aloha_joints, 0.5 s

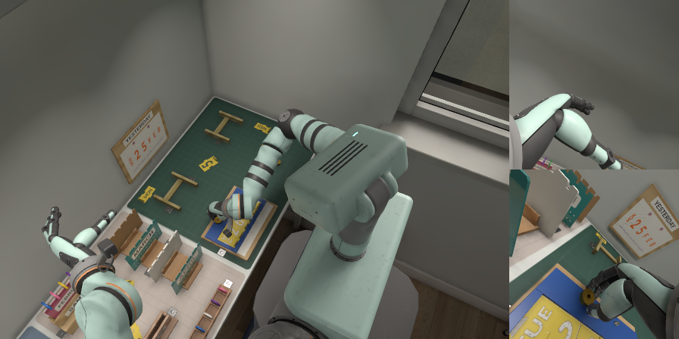R joints 59 42 -92 111 46 -93 135, 413 -117 31, 0 0 -100, 99 -13 0, 13, tips 3 28 103, 20 56 106, 5 51 104. L joints 61 97 -21 128 -120 51 -67, 452 202 587, 44 -85 -28, -89 -45 -1, 81, tips 13 10 103, 18 -89 104, 3 -89 105. Torso joints 319. Base. Camera 38 335 1196, 26 -49 -83, -88 -47 0
[1.056, 1.691, -0.367, 2.240, -2.099, 0.890, -1.174, 1.00, 0.013, 0.010, 0.103, 0.018, -0.089, 0.104, 0.003, -0.089, 0.105, 1.035, 0.738, -1.598, 1.942, 0.803, -1.617, 2.353, 0.16, 0.003, 0.028, 0.103, 0.020, 0.056, 0.106, 0.005, 0.051, 0.104, 0.319, 0.000, 0.000, 0.000]

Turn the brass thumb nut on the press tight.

[1.058, 1.690, -0.369, 2.240, -2.100, 0.891, -1.175, 1.00, 0.013, 0.010, 0.103, 0.018, -0.089, 0.104, 0.003, -0.089, 0.105, 1.036, 0.734, -1.599, 1.940, 0.802, -1.614, 2.349, 0.42, 0.013, 0.015, 0.104, 0.020, 0.061, 0.105, 0.005, 0.062, 0.105, 0.319, 0.000, 0.000, 0.000]
